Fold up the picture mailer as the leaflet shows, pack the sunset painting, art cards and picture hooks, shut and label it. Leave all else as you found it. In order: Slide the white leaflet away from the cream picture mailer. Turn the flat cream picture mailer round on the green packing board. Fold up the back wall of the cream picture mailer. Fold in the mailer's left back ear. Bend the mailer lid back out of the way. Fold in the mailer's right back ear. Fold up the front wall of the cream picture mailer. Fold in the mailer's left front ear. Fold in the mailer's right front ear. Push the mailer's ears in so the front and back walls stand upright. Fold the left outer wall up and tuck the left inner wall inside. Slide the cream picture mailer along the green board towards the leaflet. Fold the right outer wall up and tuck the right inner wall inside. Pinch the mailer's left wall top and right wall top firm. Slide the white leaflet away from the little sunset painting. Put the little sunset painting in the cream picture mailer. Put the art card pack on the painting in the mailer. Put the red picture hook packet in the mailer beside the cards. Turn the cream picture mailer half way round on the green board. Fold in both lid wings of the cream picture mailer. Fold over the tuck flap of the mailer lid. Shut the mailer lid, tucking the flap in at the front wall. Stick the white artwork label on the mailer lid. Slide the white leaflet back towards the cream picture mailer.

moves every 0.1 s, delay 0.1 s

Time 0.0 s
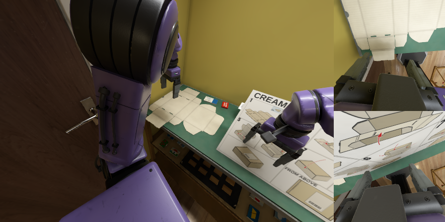C543 R583598297500600500555500416094e580531214 L501581368500600500555500416094e488507287 E557543

hold
R500498500 L500498500
R500493500e500494500 L500494500e500494500
R500487500e500487500 L500487500e500486500
R500479500e500479500 L500479500e500478500
R500473499e500474500 L499473499e499475500
R500469499e499472499 L500468499e499474499
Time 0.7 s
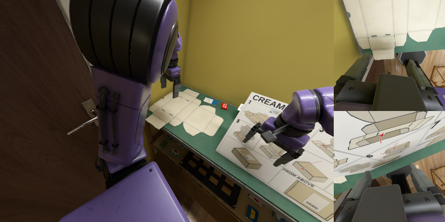C543 R583598297500600500555500416094e580531214 L501580368500600500555500416094e488507287 E557543

R500469500e499472499 L500468500e499474499
R500471500e499473500 L500471500e500474500
R500473500e500474500 L500474500e500474500
R500474500e500474500 L500474500e500474500
R500476500e501475500 L500475500e500474500
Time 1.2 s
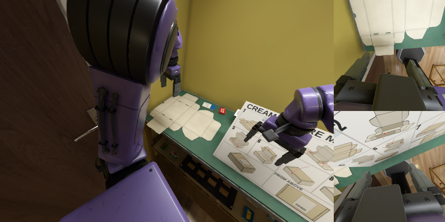C543 R583596297500600500555500416094e580531214 L501579368500600500555500416094e488507286 E557543

R500475500e500475500 L500475500e500474500
R500475500e500475500 L500475500e500474500
R500475500e500474500 L500475500e500474500
R500475500e500474500 L500474500e500474500
R500475499e500474500 L500475500e500474500
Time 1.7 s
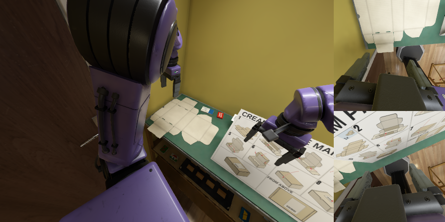C543 R583596297500600500555500416094e580531214 L501579368500600500555500416094e488507286 E557543

R500474499e500474500 L500475499e500474500
R500474500e500474500 L500474499e500474500
R500476500e501475500 L500476500e501474500
R500482500e502478501 L500481500e502476501
R500489500e501485500 L500489500e501484501
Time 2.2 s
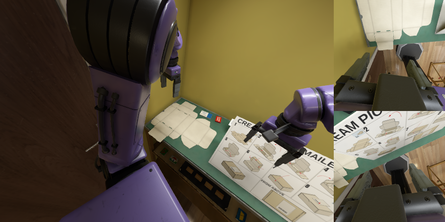C543 R583597297500600500555500416094e580531214 L501579368500600500555500416094e488507286 E557543

hold
hold
hold
E497500
E482502
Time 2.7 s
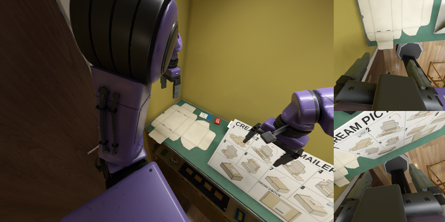C543 R583598297500600500555500416094e580531214 L501581368500600500555500416094e488507287 E557543

E454505
E419509
L500500500 E387512
E364515
E353516
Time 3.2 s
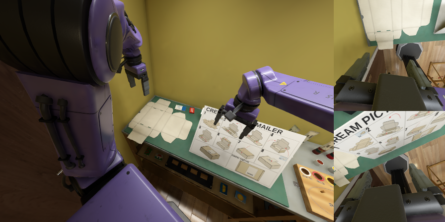C545 R556597321500600500579500439094e580530242 L455580361500600500579500439094e469507280 E537545

E356516
E373514
E401511
E438507
hold
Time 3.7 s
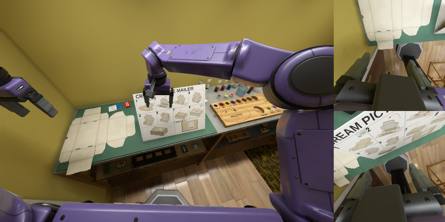C550 R485596338500600500600500501094e553529291 L381578306500600500600500501094e443505252 E499550

hold
hold
hold
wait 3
R501500501501500500500
R501500505503501500500
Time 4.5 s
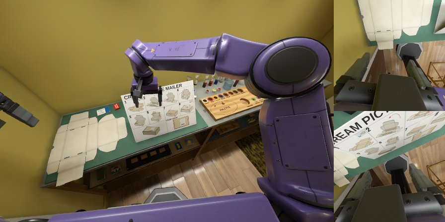C550 R477595337500600500600500508094e549529295 L376578298500600500600500508094e441505248 E495550

R502499512507502500500
R503498520511503500500
R505496528516503500500
R506494536520504501500
R506490542524504502500e502490492
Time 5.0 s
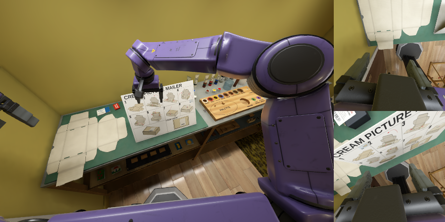C550 R479595344500599515600499505094e549528294 L376578298500600500600500508094e441505248 E495550

R506484548527504504500e502488489
R505477551530503505500e502486487
R504470552532501506500e503486487
R501463551533499508500e504486486
R498456548534495510500e504485484
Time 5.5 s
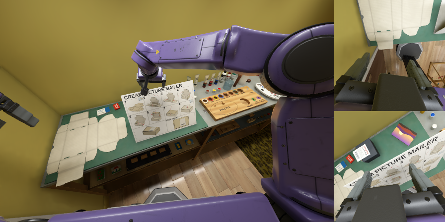C550 R481586366496584554600504501094e550523290 L376578298500600500600500508094e441505248 E495550

R495451542533492512500e505484482
R492449532531487512500e505483480
R488449521527483512500e505483479
R486453509523479511500e506483477
R486460497517476509500e506484476
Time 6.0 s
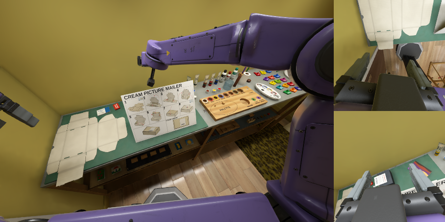C550 R478565381472550582596517522094e553516282 L376578298500600500600500508094e441505248 E495550

R488470486511473506500e508485476
R492479477505470503500
R499486471500469500500e518490484
R507491468497467497500e526494490
R517497467494467494500e531498495
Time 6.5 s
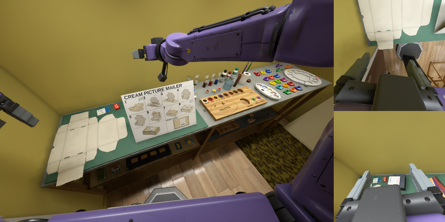C550 R474554373437537568577519561094e557510273 L376578298500600500600500508094e441505248 E495550

R528503466493467491500e538503500
R540510466491468488500e541507503
R552517466491470485500e541509503
R562524466489473483500e540511503
R571529467489476480500e539513502
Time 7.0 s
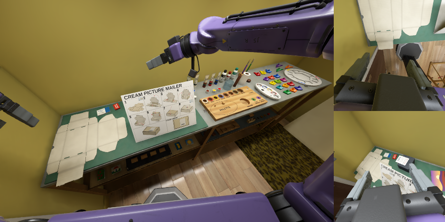C550 R489557358421555528544518588094e573511272 L376578298500600500600500508094e441505248 E495550

R578533469488479478500e537514502
R583535472488481476500e534515501
R586535475488484475500e531516501
R587534477489486475500e529516500
R586531479489488475500e527516499
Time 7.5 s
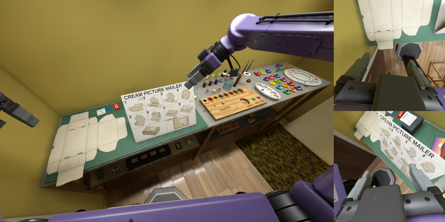C550 R524572346440580496524522594094e589517272 L376578298500600500600500508094e441505248 E495550

R583528481490490476500e524515499
R579524483491492477500e521515499
R572520485492493479500e518513499
R565516487493494481500e516512499
R556513489494495483500e513510500
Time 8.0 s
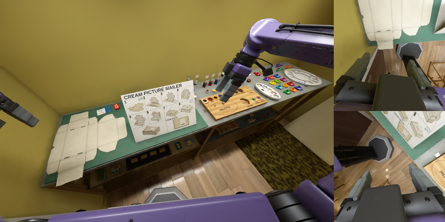C550 R558583338472594478520528594094e600523271 L376578298500600500600500508094e441505248 E495550

R547510491495496486500e510509500
R537508494496497488500e508507500
R527505496497498492500e505506501
R516503498498499495500e503504501
R508501499
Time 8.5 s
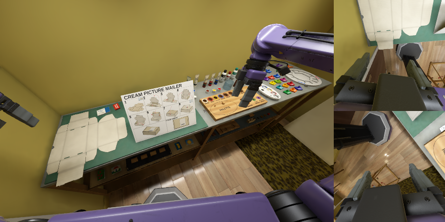C550 R576587334491595471521530593094e605527270 L376578298500600500600500508094e441505248 E495550

R502500499
hold
hold
hold
L506509502500501501500
R500500500500500500460 L514519506500503502493
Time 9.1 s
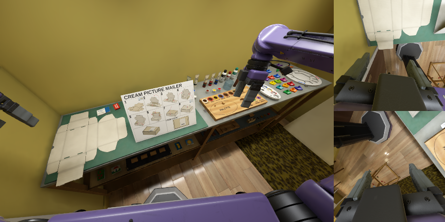C550 R578587334492595470522531593094e605528270 L376578298500600500600500508094e441505248 E495550

R500500500500500500460 L524533510500505504500
R500500500500500500460 L532542514500506505485
R500500501500500500483 L536549516501507506500
L538551516501507506486
R500500500 L538552516501508506500e516506510
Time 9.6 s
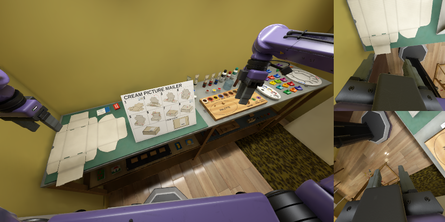C550 R578587334492595470522531593044e605528270 L388594303493600500600507500059e448507251 E495550

L537552516500508506485e505503508
L538552516500508506500e494502508
L538551516501507506485e492503512
L538551517501507506500e496507518
L538551516501507506486e498511525
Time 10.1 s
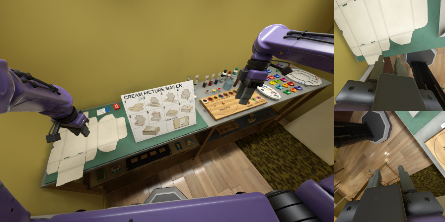C550 R578587334492595470522531593044e605528270 L404617310484599502598516489028e451509256 E495550

L536548516501507505500e499514527
L533542514501507504486e500514526
R500500500 L523530510501505503500e500511520
L514518506501503502500e499507512
hold
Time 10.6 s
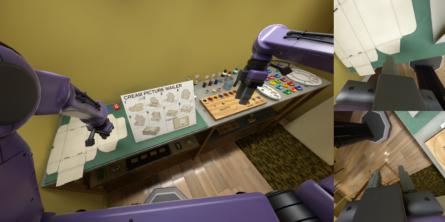C550 R578587334492595470522531593044e605528270 L418635316477597504595524480000e451515267 E495550

hold
L500500500
hold
hold
B499500504
B497500516
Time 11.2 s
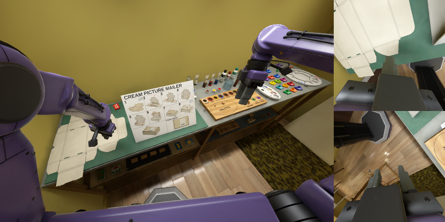C550 R578587334492595470522531593044e605528270 L419636317476597505595524480000e451515268 E495550

B495500535
R498499500 L498500498 B492500552
R496499500 B490499564
B489499569
L498500499 B490499568
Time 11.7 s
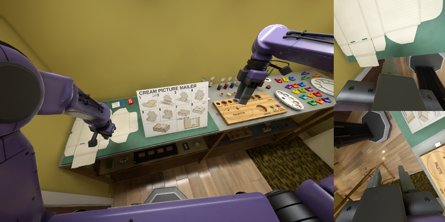C550 R577587334492595470522531593044e606528268 L419637316476597505595524480000e452515270 E495550

B491499561
B492500549
B494500534
R502500500 B498500516
L502499501 B508500511
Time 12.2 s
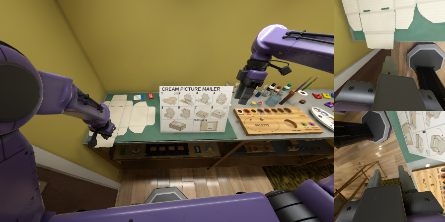C550 R577587334492595470522531593044e606528270 L418637317477597505595524480000e451515269 E495550

B522500520
L501501503 B538501538
B550502551
R495502508 B556503557
B554503555
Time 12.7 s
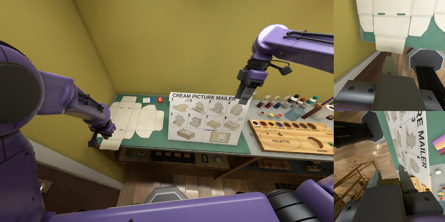C550 R577587334492595471522530593044e606528265 L418636317476597505595525480000e451515266 E495550

B547502547
B533501532
B517500516
R504498493 L503497496
hold
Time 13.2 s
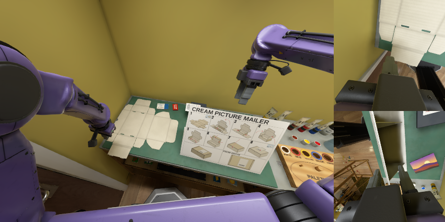C550 R578587334493595470522531593044e605527269 L419637316477597505595524480000e451515266 E495550

R502499496
hold
hold
hold
hold
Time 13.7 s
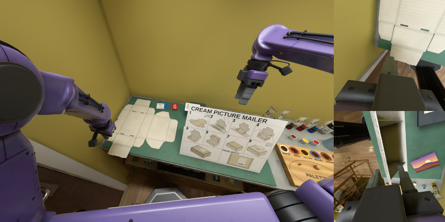C550 R578587334492595470522531593044e605528269 L419637317476597505595524480000e451515268 E495550

hold
hold
hold
hold
R499508497495500501500
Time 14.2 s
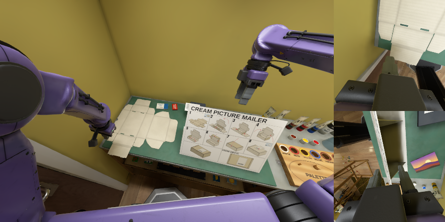C550 R578587334492595470522531593044e605528270 L419636317476597505595524480000e451515268 E495550

R499516492491500502500
R499526488486501503500
R499530487484501503500
R498531487487501502500
R497528487492500501500
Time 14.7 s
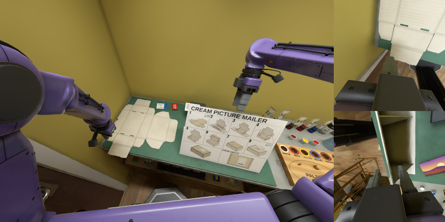C550 R577596330489589455521546586044e604530274 L419636317476597505595524480000e451515268 E495550

R497525486497500501500
R497522486
R498517489
R498511493
hold
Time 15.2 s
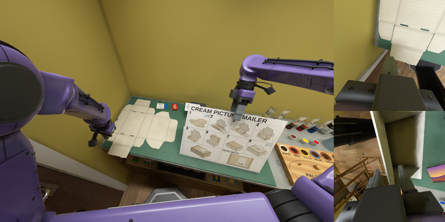C550 R576606325488587451521550584044e606533276 L419636317476597505595524480000e451515268 E495550

R499502499
hold
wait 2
R500499499
R499498498500500500493
Re503502498
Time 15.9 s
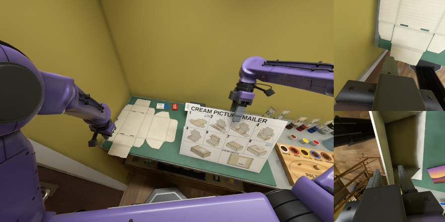C550 R576607324488587451521550584044e607533275 L419636317476597505595524480000e451515268 E495550

R499499498500500500493
R500500499
R501500500500500500493
hold
R500500500500500500493
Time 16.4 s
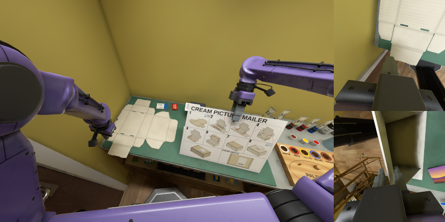C550 R576606324488587452521550584023e608534274 L419636317476597505595524480000e451515268 E495550

hold
R500500499500500500494
hold
R500500500500500500497
hold
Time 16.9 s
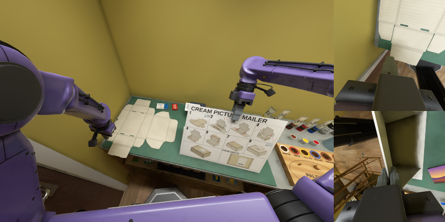C550 R576606324488587452521550584010e608534274 L419636317476597505595524480000e451515268 E495550

R499500500500500500497
hold
hold
R500500500500500500504
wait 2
R500499500
R500498500
R500496500
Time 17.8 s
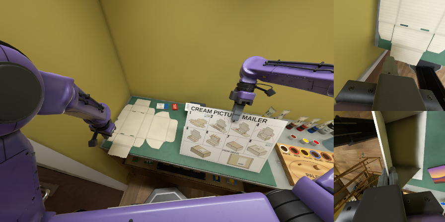C550 R576606324488587452521550584007e608534274 L419636317476597505595524480000e451515268 E495550

R499494500
R499493500
hold
hold
hold
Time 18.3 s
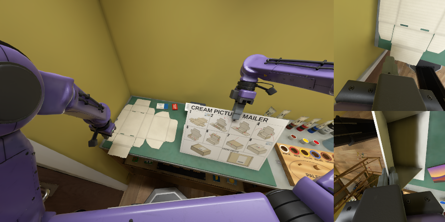C550 R576604324488587452521549584007e608533274 L419636317476597505595524480000e451515268 E495550

hold
R507499499499501500500
R515499498
R525500497500503500500
R532499497500503500500
R536499496500504500500
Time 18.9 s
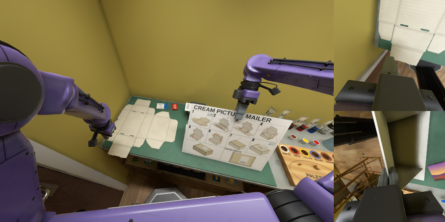C550 R580604323487587452522550584007e609534272 L419636317476597505595524480000e451515268 E495550

R537499495499504500500
R536499495499504500500e513509488
R535499494499504500500
R535499495500504500500
R534500494500503500500
